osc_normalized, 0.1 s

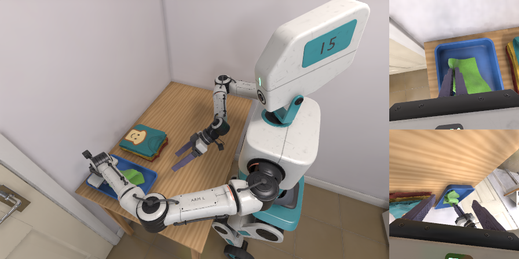R 406 144 913, 57 55 -62, -38 84 40, 110. L 689 342 830, 39 -5 -92, 3 -100 6, 7. Base. Camera 105 548 1662, 31 -60 -74, -90 -44 -1

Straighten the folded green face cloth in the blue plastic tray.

[0.000, 0.000, 0.000, 0.000, 0.000, 0.000, -0.71, 0.012, -0.001, -0.019, 0.000, 0.001, 0.009, 0.88, 0.000, 0.000, 0.000]
